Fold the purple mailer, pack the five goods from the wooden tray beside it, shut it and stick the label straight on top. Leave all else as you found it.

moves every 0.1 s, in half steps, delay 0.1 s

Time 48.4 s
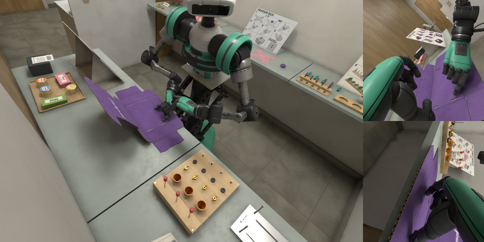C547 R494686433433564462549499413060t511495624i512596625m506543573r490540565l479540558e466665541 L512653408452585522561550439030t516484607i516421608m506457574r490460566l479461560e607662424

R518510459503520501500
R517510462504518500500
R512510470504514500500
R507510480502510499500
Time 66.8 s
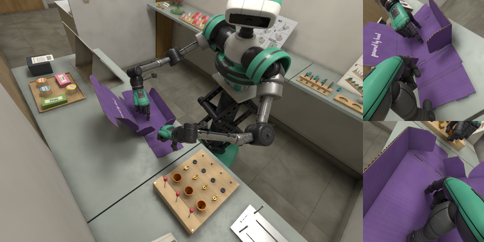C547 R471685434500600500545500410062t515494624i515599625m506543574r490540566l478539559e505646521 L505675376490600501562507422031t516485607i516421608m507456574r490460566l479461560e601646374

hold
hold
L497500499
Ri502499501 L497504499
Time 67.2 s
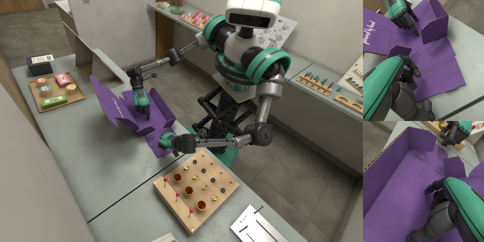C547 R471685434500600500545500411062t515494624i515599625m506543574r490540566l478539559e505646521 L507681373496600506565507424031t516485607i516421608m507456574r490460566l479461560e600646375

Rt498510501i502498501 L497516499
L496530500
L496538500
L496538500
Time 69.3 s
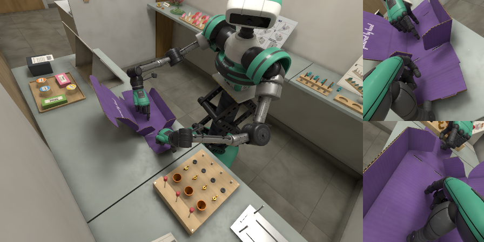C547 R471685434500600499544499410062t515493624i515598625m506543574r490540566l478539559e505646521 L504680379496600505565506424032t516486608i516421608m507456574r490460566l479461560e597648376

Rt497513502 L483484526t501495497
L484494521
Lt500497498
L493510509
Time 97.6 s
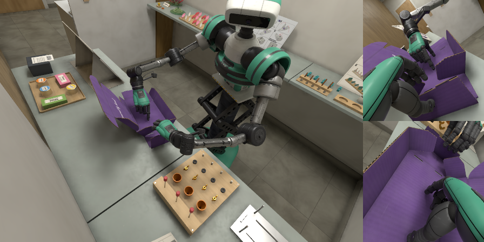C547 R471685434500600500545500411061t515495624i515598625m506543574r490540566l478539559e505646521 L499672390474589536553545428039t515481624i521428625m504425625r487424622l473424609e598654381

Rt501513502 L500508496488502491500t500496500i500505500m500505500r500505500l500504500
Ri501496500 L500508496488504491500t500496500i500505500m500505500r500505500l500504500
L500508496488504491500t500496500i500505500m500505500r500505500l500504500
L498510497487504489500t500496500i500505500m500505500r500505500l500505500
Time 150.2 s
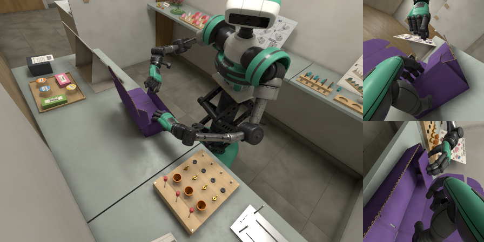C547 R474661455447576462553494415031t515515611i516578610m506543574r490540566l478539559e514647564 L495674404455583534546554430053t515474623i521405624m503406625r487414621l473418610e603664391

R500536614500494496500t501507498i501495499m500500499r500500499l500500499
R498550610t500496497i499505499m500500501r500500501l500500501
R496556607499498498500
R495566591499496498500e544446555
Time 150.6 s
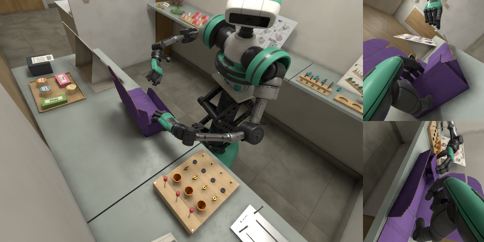C547 R474668479450576459555492417026t516519608i516575608m506543574r490540565l479539559e525636585 L495674404455583534547554430053t515474623i521405624m503406625r487413621l473418610e603664391

R489592555i500502500e529502518
R476602519
R461568488
R453528475503500498500
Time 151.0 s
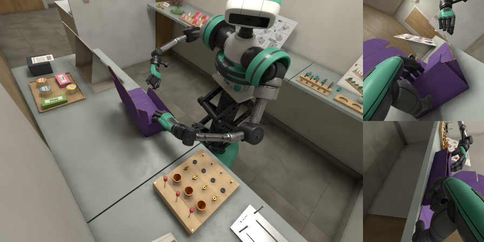C547 R470686489451576458556490418030t515516607i516578608m506543574r490540566l479539559e532635590 L495674404455583534547554430053t515474623i521405624m503406625r487413621l473418610e603664391

R459502473504500495500
R469494479507500491500
R472490477508500490500
R474490471509500488500
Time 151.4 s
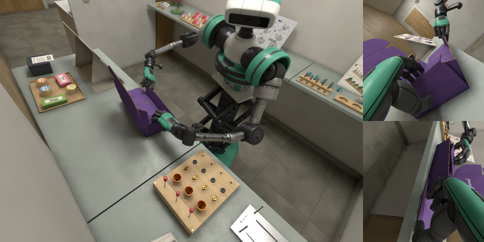C547 R462687484454579460556491418030t515516607i516578608m506543574r490540566l479539559e527642582 L495674404455583534547554430053t515474623i521405624m503406625r487413621l473418610e603664391

R476490463508500486500
R481492456510500485500
R488496452511500487500
R496500446512500486500
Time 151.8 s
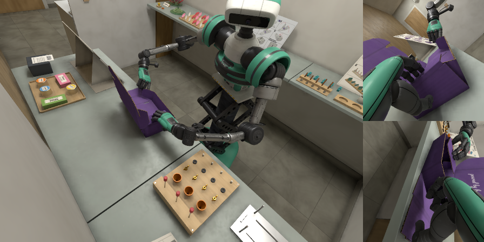C547 R459685477463586465556491418030t515516607i516578608m506543574r490540566l479539559e519645573 L495674404456583534547554430053t515474623i521405624m503406625r487413621l473418610e603664391

R506502448511498484500
R513500448510498485500
R522500455510500485500
R529502459509500488500 L501524495
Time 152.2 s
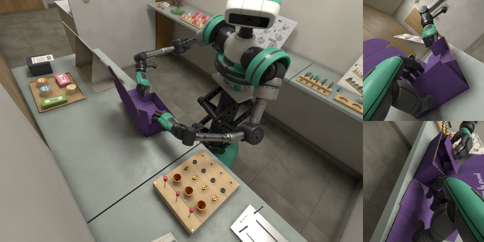C547 R461685467473592471556491418030t515516607i516578608m506543574r490540566l479539559e513647562 L495674404456583534547554430053t515474623i521405624m503406625r487413621l473418610e603664391

R535504468
R539506475i499500499
R540508486
R534508491
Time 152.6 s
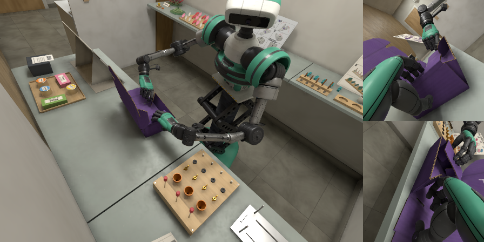C547 R469685461477594474556491418030t515516607i516578607m506543574r490540566l479539559e512648558 L495674404456583534547554430053t515474623i521405624m503406625r487413621l473418610e603664391

R520506495
R496502498
R461496504
R436490514498500501500
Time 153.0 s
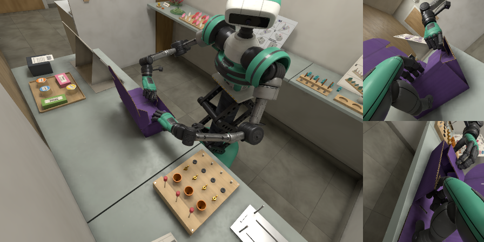C547 R471686461477594474556491417030t515516607i516578607m506543574r490540566l479539559e513649560 L495674404456583534547554430053t515474623i521405624m503406625r487413621l473418610e603664391

R435494536493500509500
R443498550491506517500i500500501
R455500550492522521500e523486554
R461494537493534523500
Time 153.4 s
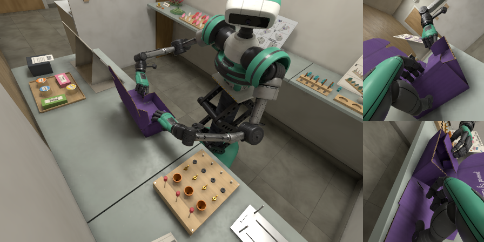C547 R458685469469590471554491416030t515516607i516578608m506543574r490540566l479539559e513647561 L495674404456583534547554430054t515474623i521405624m503406625r487413621l473418610e603664391

R464492530493538523500
R472494523493534520500
R482496513495520512500
hold
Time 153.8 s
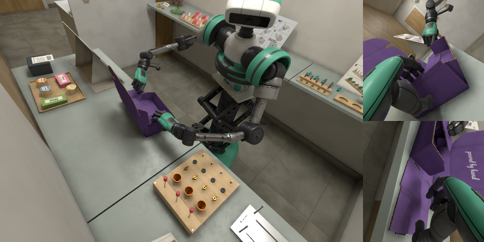C547 R451683476449583476532493406030t515516607i516578608m506543574r490540566l479539559e518645572 L495674404456583534547554430054t515474623i521405624m503406625r487413621l473418610e603664391

R497502499500502500500
hold
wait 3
R497502495
hold
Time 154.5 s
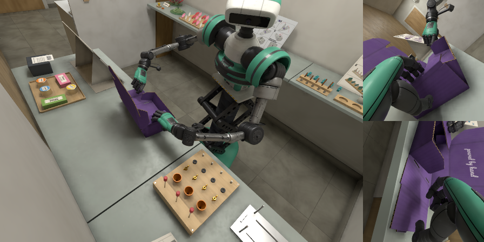C547 R451683476448582477531493405030t515516607i516578608m506543574r490540566l479539559e519644573 L495674404456583534547554430054t515474623i521405624m503406625r487413621l473418610e603664391

hold
hold
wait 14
R440508496
R383512490
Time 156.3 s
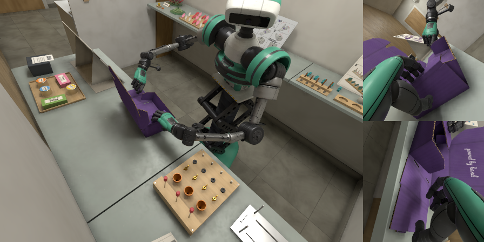C547 R451683476448582477531493405030t515516607i516578608m506543574r490540566l479539559e519644573 L495674404456583534547554430054t515474623i521405624m503406625r487413621l473418610e603664391

R360514471
R375514449
R417512419
R463510406
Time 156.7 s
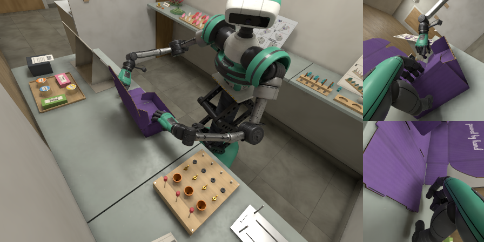C547 R426686470449583476531492405030t515516607i516578608m506543574r490540566l479539559e508646551 L495674404456583534547554430053t515474623i521405624m503406625r487413621l473418610e603664391

R510512438
R539512487501498502500
R541508518501494502500
R526498524499490503500
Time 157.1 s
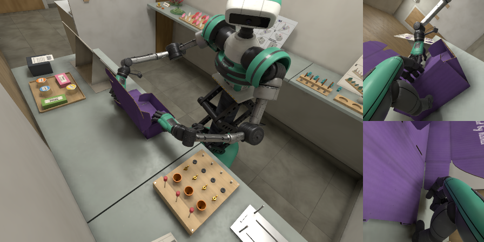C547 R425688459449583477532493406030t515516607i516578608m506543574r490540566l479539559e506647542 L495675403455583534547554430052t515474623i520406624m503407625r487414621l473418610e603664391

R521494520498488501500t501500500 Lr501501500
R524492516498488501500
R532488511499486503500
R536488506499484503500 Lr500501500
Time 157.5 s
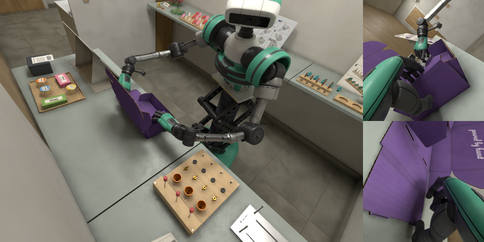C547 R431687463449581472539493408030t516516607i516578608m506543574r490540566l479539559e508648549 L495674403455583534547554430052t515474623i520406624m502408625r488414621l473418610e603664391

R542492496499482503500
R543498486498482504500
R543500475498484504500e505504509
R540500465498486501500
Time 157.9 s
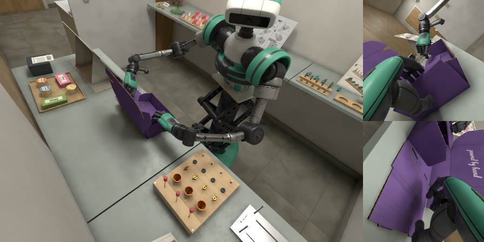C547 R440685463451580465550493414030t516516607i516578608m506543574r490540566l479539559e511649554 L495674403455583534547554430052t515474623i520406624m502408625r487415621l473418610e603664391

R533502457498492501500
R528502453497496502500
R518506452498500504500
R508508451
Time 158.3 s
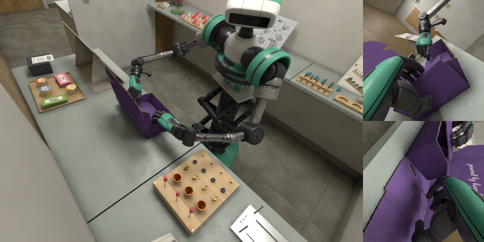C547 R448684455452578460556493417030t516516607i516578608m506543574r490540566l479539559e511650553 L495674403455583534547554430052t515474623i520406624m502408625r487415621l473418610e603664391

R498508453498500501500
R491508457
R491506473
R497502495
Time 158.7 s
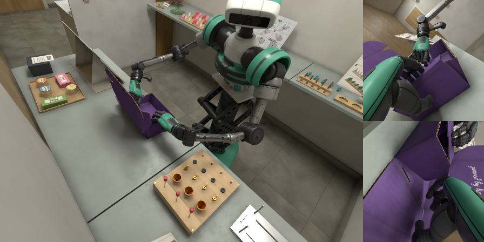C547 R448686445451577459556492418030t516516607i516578608m506543574r490540566l479539559e510652546 L495674403455583534547554430052t515474623i520406624m502408625r487415621l473418610e603664391

R505494532
R509490562502500499500
R493492574502500496500
R475494575504500491500
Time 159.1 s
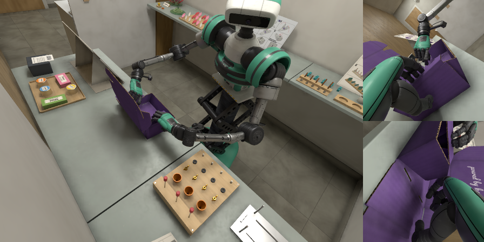C547 R449685450451577460556493417030t516516607i516578608m506543574r490540566l479539559e512651551 L495674403455583534547554430052t515474623i520406624m502408625r487415621l473418610e603664391

R475474587512500472500
R488450593518502455500
R495458566514502464500
hold
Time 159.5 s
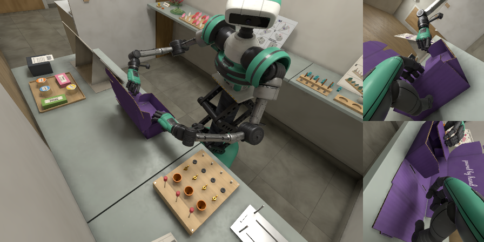C547 R446679469465587466554489416030t516516607i516578608m506543574r490540566l479539559e509646557 L495674403455583534547554430052t515474623i520406624m502408625r487415621l473418610e603664391

Lr500501500
R498500497
hold
hold
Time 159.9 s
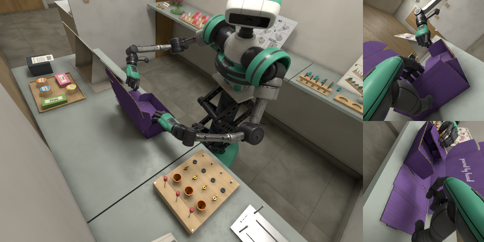C547 R446677472471590468553487416030t516516607i516578608m506543574r490540566l479539559e508644558 L495674403455583534547554430052t515474623i520406624m502408625r487415621l473418610e603664391

hold
R497502499
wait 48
R479490496503520512500
R458482492506540522500
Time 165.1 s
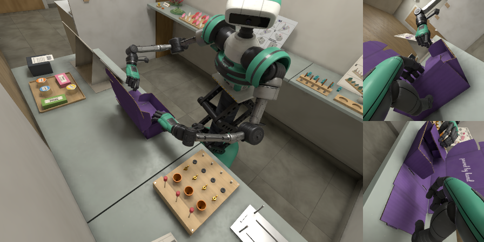C547 R444677472466589470549490413030t516516607i516578608m506543574r490540566l479539559e509644559 L495674403455583534547554430052t515474623i520406624m502408625r487415621l473418610e603664391

R451476487506550526500e499486519
R445478481506548526500
R431486462504534519500
R417496442501516509500
